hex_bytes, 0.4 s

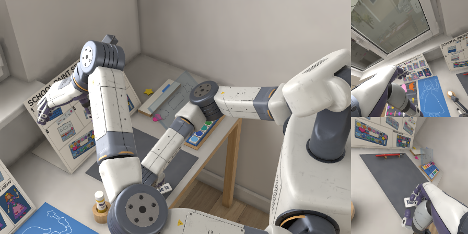R -105 1272 971, -2 100 -1, 17 1 98, 14, tips 18 26 106, 17 67 107, 6 44 74, -10 40 66, -22 39 60. L -252 792 828, 0 100 0, 98 0 -21, 96, tips 15 12 123, 21 -106 124, 4 -106 125, -13 -107 122, -28 -104 102. Base. Camera 1310, -1 69 72, 100 1 0

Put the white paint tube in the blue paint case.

9213C48537E57D074BDA1800800800800800800800800800800800800800800800800800800800800800000800800800800800800800800800800800800800800800800800800
